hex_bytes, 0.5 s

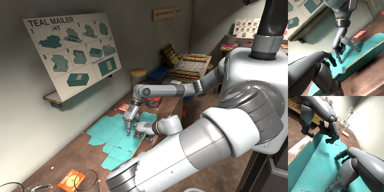R -86 610 704, 2 100 -3, -64 -1 -77, 62, tips 15 -7 123, 28 97 126, 6 45 63, -14 43 57. L -36 583 601, -28 95 14, 85 31 -42, 27, tips 17 -16 108, 27 -75 109, 6 -44 75, -13 -40 66. Base. Camera 626, -2 49 87, 100 4 0

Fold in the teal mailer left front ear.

8008008008008008008338008008008008008008008008008008008003BC87084E7967BA7F5AA47FF8208228047D081D800800800800800800800800800
